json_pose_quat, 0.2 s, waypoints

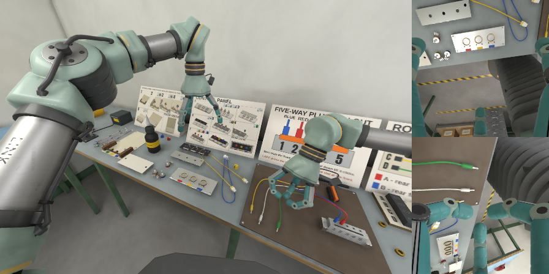R 402 -206 116, -31 33 -89, -67 59 45, 21, tips 0 -19 132, 16 9 133, -16 9 133. L 577 81 295, 0 0 -100, 0 -100 0, 142, tips 0 82 147, 71 -41 147, -71 -41 147. Base. Camera 115 7 518, 84 8 -54, 9 -100 0
{"right": {"position": [0.402, -0.206, 0.116], "rotation": [0.079, 0.398, -0.887, -0.220], "gripper": 0.021, "thumb": [0.000, -0.019, 0.132], "index": [0.016, 0.009, 0.133], "middle": [-0.016, 0.009, 0.133]}, "left": {"position": [0.577, 0.081, 0.295], "rotation": [0.001, -1.000, 0.000, 0.001], "gripper": 0.142, "thumb": [0.000, 0.082, 0.147], "index": [0.071, -0.041, 0.147], "middle": [-0.071, -0.041, 0.147]}, "base": [0.000, 0.000, 0.000]}

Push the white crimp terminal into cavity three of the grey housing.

{"right": {"position": [0.409, -0.165, 0.036], "rotation": [0.204, 0.108, -0.960, -0.158], "index": [0.016, 0.009, 0.132], "middle": [-0.017, 0.010, 0.133]}, "base": [0.001, 0.000, 0.000]}
